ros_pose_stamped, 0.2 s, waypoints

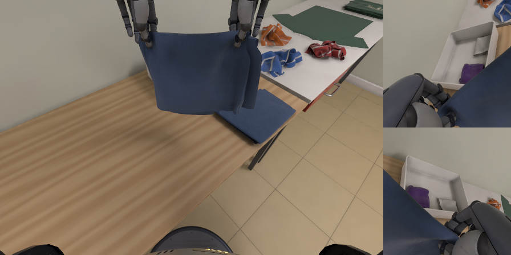R 511 -104 1203, 0 -1 -100, 99 14 0, 3, tips 17 44 121, 21 62 125, 4 62 125, -13 58 122, -27 58 109. L 510 98 1203, 0 1 -100, -99 12 0, 4, tips 18 -44 122, 22 -64 126, 4 -62 125, -13 -57 122, -27 -59 109. Base. Head 0 53. Camera 125 0 1390, 61 0 -80, 0 -100 0
right_pose: {position: {x: 0.5106, y: -0.1042, z: 1.2025}, orientation: {x: 0.654, y: 0.756, z: -0.002, w: 0.002}}
right_gripper: {position: 0.0027}
right_thumb: {thumb_x: 0.0171, thumb_y: 0.0443, thumb_z: 0.1214}
right_index: {index_x: 0.0205, index_y: 0.0623, index_z: 0.1254}
right_middle: {middle_x: 0.0040, middle_y: 0.0616, middle_z: 0.1246}
right_ring: {ring_x: -0.0131, ring_y: 0.0578, ring_z: 0.1217}
right_little: {little_x: -0.0274, little_y: 0.0582, little_z: 0.1093}
left_pose: {position: {x: 0.5097, y: 0.0980, z: 1.2034}, orientation: {x: -0.663, y: 0.749, z: 0.002, w: 0.003}}
left_gripper: {position: 0.0040}
left_thumb: {thumb_x: 0.0183, thumb_y: -0.0440, thumb_z: 0.1216}
left_index: {index_x: 0.0220, index_y: -0.0636, index_z: 0.1259}
left_middle: {middle_x: 0.0043, middle_y: -0.0624, middle_z: 0.1248}
left_ring: {ring_x: -0.0125, ring_y: -0.0574, ring_z: 0.1217}
left_little: {little_x: -0.0272, little_y: -0.0590, little_z: 0.1094}
base: {forward: 0.0000, left: 0.0000, turn_left: 0.000}
head: {pan: -0.001, tilt: 0.920}

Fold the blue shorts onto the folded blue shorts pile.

right_pose: {position: {x: 0.5105, y: -0.1044, z: 1.2030}, orientation: {x: 0.654, y: 0.756, z: -0.002, w: 0.002}}
right_gripper: {position: 0.0000}
right_thumb: {thumb_x: 0.0191, thumb_y: 0.0645, thumb_z: 0.1111}
right_index: {index_x: 0.0203, index_y: 0.0449, index_z: 0.1190}
right_middle: {middle_x: 0.0039, middle_y: 0.0548, middle_z: 0.1216}
right_ring: {ring_x: -0.0129, ring_y: 0.0572, ring_z: 0.1217}
right_little: {little_x: -0.0270, little_y: 0.0589, little_z: 0.1094}
left_pose: {position: {x: 0.5095, y: 0.0980, z: 1.2036}, orientation: {x: -0.663, y: 0.748, z: 0.002, w: 0.003}}
left_gripper: {position: 0.0000}
left_thumb: {thumb_x: 0.0185, thumb_y: -0.0650, thumb_z: 0.1109}
left_index: {index_x: 0.0201, index_y: -0.0454, index_z: 0.1195}
left_middle: {middle_x: 0.0046, middle_y: -0.0551, middle_z: 0.1219}
left_ring: {ring_x: -0.0124, ring_y: -0.0575, ring_z: 0.1215}
left_little: {little_x: -0.0271, little_y: -0.0594, little_z: 0.1094}
base: {forward: -0.0001, left: 0.0000, turn_left: 0.000}
head: {pan: -0.001, tilt: 0.922}
